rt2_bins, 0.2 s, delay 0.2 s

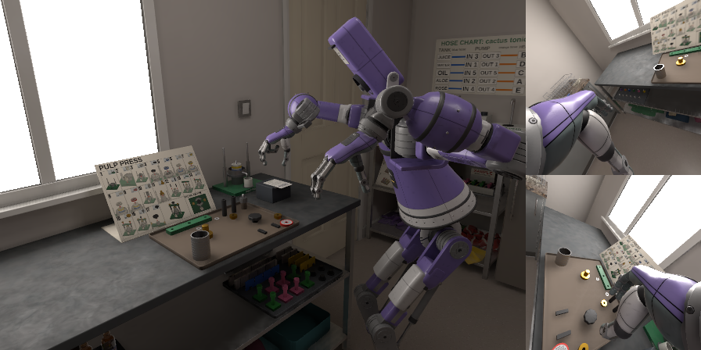R 455 -85 249, 9 0 -100, 99 -4 9, 54, tips 15 12 124, 24 81 125, 6 81 126, -10 40 66. L 329 453 321, 0 0 -100, -100 -9 0, 96, tips 15 12 123, 21 -106 124, 4 -106 125, -13 -107 122. Base. Camera 518 1264 611, -1 -96 -29, -100 2 -3

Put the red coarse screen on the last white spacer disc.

0 124 126 127 127 132 123 113 128 128 128 128 128 128 128 128 128 128 128 128 128 128 128 128 128 128 0 128 128 128 128 128 128 128 128 128 128 128 128 128 128 128
